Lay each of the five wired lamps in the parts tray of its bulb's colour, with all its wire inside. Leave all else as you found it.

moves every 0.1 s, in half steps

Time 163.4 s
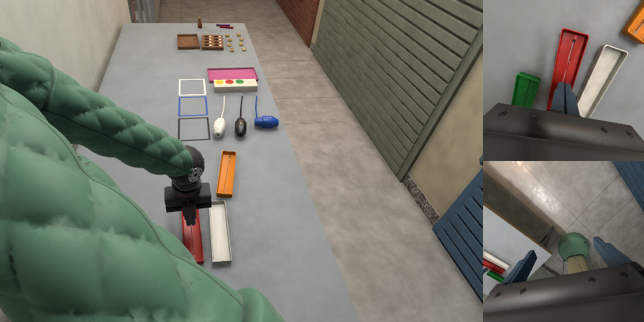C543 R635593353500600500590500456110e736555278 L473673374500600500598500519001e420521311

L500538498e488550525
L500530496e490546521
L500516498
L500504496500500500511
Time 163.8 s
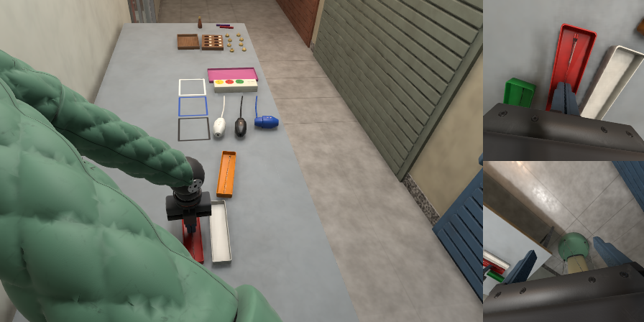C543 R635593353500600500590500456110e736555278 L473680374500600500598500519001e419527315

L502498498
L502498498
hold
hold
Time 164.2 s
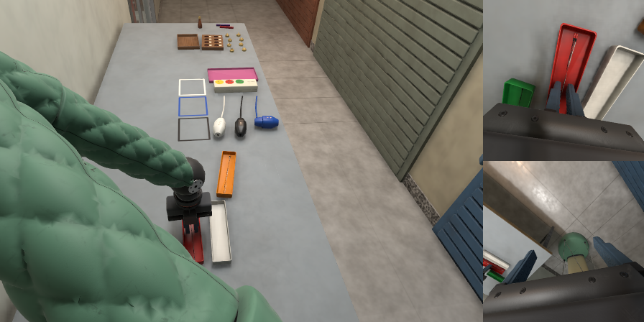C543 R635593353500600500590500456110e736555278 L473681374500600500598500519012e419527315

hold
L500484496
L500470496
L500452496
